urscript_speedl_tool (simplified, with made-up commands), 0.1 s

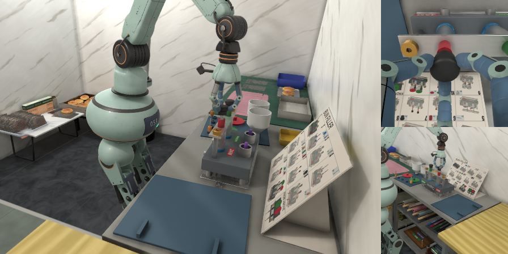R 127 293 836, 0 100 -1, 77 0 64, 30, tips 0 -23 145, 20 12 146, -20 12 145. Base. Camera 543, 2 41 91, 100 -5 0

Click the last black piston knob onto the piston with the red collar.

speedl(in_tool([0.002, 0.007, 0.047, 0.00, 0.00, 0.00]), a=5)
rq_move(227)
set_thumb([0.000, 0.000, 0.000])
set_index([-0.014, 0.005, 0.000])
set_middle([0.000, 0.000, 0.000])
set_base([0.000, 0.000, 0.00])
